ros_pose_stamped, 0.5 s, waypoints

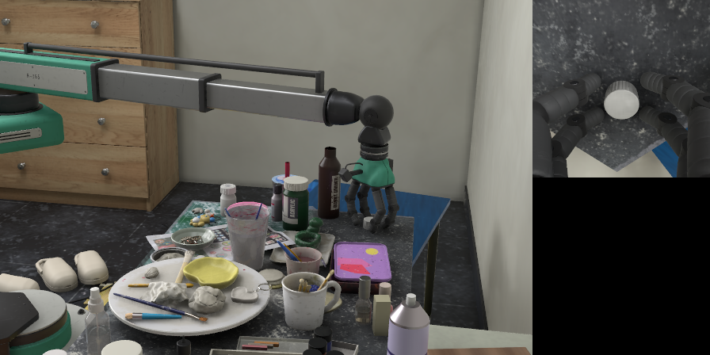R 558 -912 616, 0 0 -100, -3 100 0, 35, tips 18 -26 147, 18 25 147, -18 25 147, -18 -25 147. Camera -488 -2069 1247, 52 79 -32, 83 -55 0
pose: {position: {x: 0.5577, y: -0.9125, z: 0.6158}, orientation: {x: -0.013, y: 1.000, z: 0.000, w: 0.000}}
gripper: {position: 0.0349}
thumb: {thumb_x: 0.0184, thumb_y: -0.0255, thumb_z: 0.1468}
index: {index_x: 0.0184, index_y: 0.0254, index_z: 0.1467}
middle: {middle_x: -0.0184, middle_y: 0.0254, middle_z: 0.1467}
ring: {ring_x: -0.0184, ring_y: -0.0254, ring_z: 0.1467}

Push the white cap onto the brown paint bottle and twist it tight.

pose: {position: {x: 0.5577, y: -0.9124, z: 0.6166}, orientation: {x: -0.013, y: 1.000, z: 0.000, w: 0.000}}
gripper: {position: 0.0249}
thumb: {thumb_x: 0.0184, thumb_y: -0.0205, thumb_z: 0.1468}
index: {index_x: 0.0184, index_y: 0.0209, index_z: 0.1467}
middle: {middle_x: -0.0184, middle_y: 0.0209, middle_z: 0.1467}
ring: {ring_x: -0.0184, ring_y: -0.0209, ring_z: 0.1467}
